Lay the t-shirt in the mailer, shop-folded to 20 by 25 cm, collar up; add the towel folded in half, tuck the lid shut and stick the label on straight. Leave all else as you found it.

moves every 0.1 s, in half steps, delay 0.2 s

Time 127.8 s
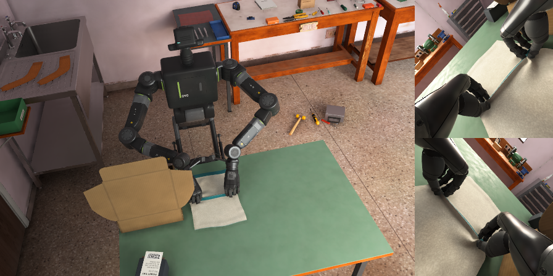C543 R459872527501600500546499411002t517536624i522553626m505554625r487548622l472550609e377813584 L499872534500600500512500599001t515462625i522445626m504446626r488453622l473451610e555792608

Ri497474487m500489495
Lm500515492
hold
Ri497474487
hold
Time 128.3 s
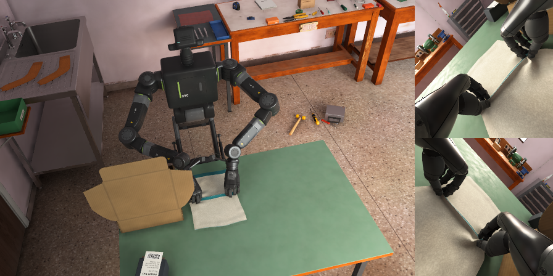C543 R459872527501600500546499411002t517537625i521553626m505554625r487548622l472549609e377813584 L499872535500600500512500599000t516459625i523445626m506445627r488453622l473451610e555792608

hold
Rt504542476i497474487r500499500
hold
Rm500489494
hold
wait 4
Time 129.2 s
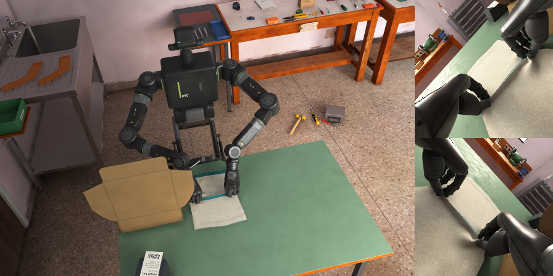C543 R459872527501600500546499411002t517536625i521552626m503553625r487547622l472549609e377813584 L499872535500600500512500599000t517459625i523445626m508445627r488453622l473451610e555792608

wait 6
R496500501 L501496502
R496492501 L501490502
R496486501 L501484502e502484499
R496480501 L501478502
R497476503 L501476504
R497476503 L501476504
R499468502498500501500 L501468502498500499500
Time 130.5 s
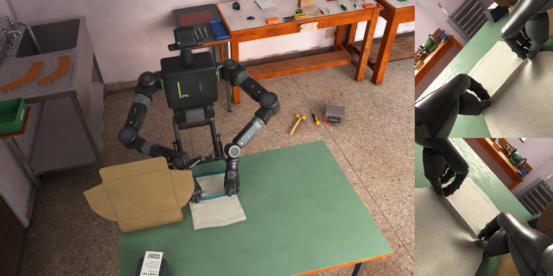C543 R459870527500600500546500411001t517536625i521553626m503553625r487547622l472549609e376812583 L499869534500600500512500599000t517459625i523445626m508445627r488453622l473451610e556789609

R498460501496500499500 L501462502496500499500
R499456502494500500500 L501456504496500499500
R499456504494500500500 L501456504494500500500
R497456503494500500500i497473487 L501454504493500498500
R497456503494500500500e490478494 L501456504493500498500e507474504
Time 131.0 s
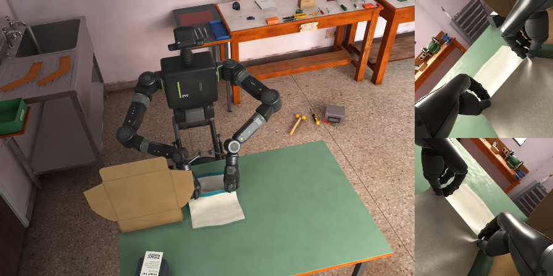C543 R459861528501600497546497411001t517537625i521553626m503553625r487547622l472549609e374809583 L499861535500600497511503599000t517459625i523445626m508445627r488453622l473451610e558785610

R499456502494500500500m502489495 L501454504
R499456502494500500500 L501456504496500499500
R499456504496500499500 L501456504494500500500
R497458503496500499500 L501460504493500498500
R499470502 L501472502
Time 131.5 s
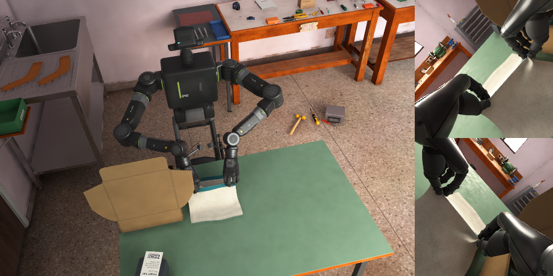C543 R459852528502600492546492412001t517536625i521552626m504553625r487547622l472549609e372805582 L499851535501600493511507599000t517459625i523445626m508445627r488453622l473451610e560781611

hold
hold
L501498502
hold
hold
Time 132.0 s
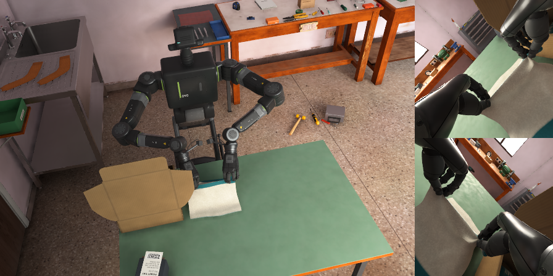C543 R459846528502599490546490412001t517536625i521552626m504553625r487547622l472549609e371803582 L499846535502599490512510599000t517459625i523445626m508445627r488453622l473451610e561779612

hold
R497478505496500499500 L501478504498500501500
R497456505494500500500 L499456504494500500500
R497442505491500498500 L500440506491500498500
R498442507492500500500 L500442506491500498500e509470510
R498444507492500500500 L500444506493500498500e506468509
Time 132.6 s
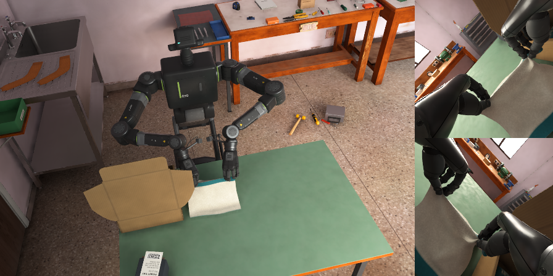C543 R459839528503599486546487412001t517536625i521552626m504553625r487547622l472549609e370801581 L499839536502599486512513598000t517459625i523445626m508445627r488453622l473451610e562776613

R497444505491500498500 L499444504493500498500e506472509
R497444505493500498500 L500442506493500498500e506478509
R497442505493500498500 L500442506491500498500e507474511
R497440505492500500500 L500442506491500498500
R498442507492500500500 L500444506491500498500
